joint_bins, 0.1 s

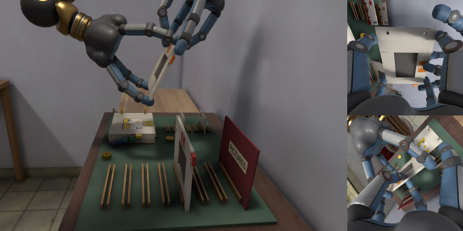R joints 14 97 -100 67 121 -99 52, 689 -10 1177, -44 1 -90, 90 2 -44, 5, tips 0 -12 178, 116 0 177, 0 13 179, -116 0 177. L joints 9 104 -130 129 23 -95 3, 659 -11 1120, 91 0 -42, 30 71 64, 185, tips 0 106 179, 97 -1 180, 3 -98 180, -99 3 179. Torso joints 454. Base. Camera 613 -627 1217, 13 93 -34, 99 -12 5

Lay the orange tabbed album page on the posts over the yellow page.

128 128 129 127 128 127 128 7 128 128 128 128 128 128 128 128 128 128 128 128 128 128 128 128 128 128 128 222 128 128 128 128 128 128 128 128 128 128 128 128 128 128 128 128
